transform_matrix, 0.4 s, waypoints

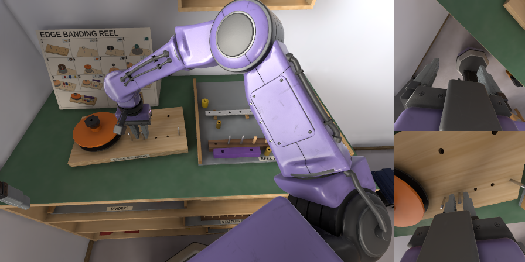R 550 -80 860, 0 0 -100, -49 -87 0, 21. L 428 277 951, 0 0 -100, 0 -100 0, 94. Base. Head -31 52. Camera 114 -39 1381, 52 -32 -79, -52 -85 0
right matrix: 0.873 -0.489 0.003 0.550 -0.489 -0.873 0.002 -0.080 0.002 -0.003 -1.000 0.860; gripper: 0.021
left matrix: 1.000 0.000 0.001 0.428 0.000 -1.000 0.000 0.277 0.001 0.000 -1.000 0.951; gripper: 0.094
base: 0.000 0.000 0.000
head: -0.547 0.911

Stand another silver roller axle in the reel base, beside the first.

right matrix: 0.873 -0.488 0.003 0.544 -0.488 -0.873 0.002 -0.088 0.002 -0.003 -1.000 0.895
left matrix: 1.000 0.000 0.001 0.428 0.000 -1.000 0.000 0.277 0.001 0.000 -1.000 0.950
head: -0.549 0.910
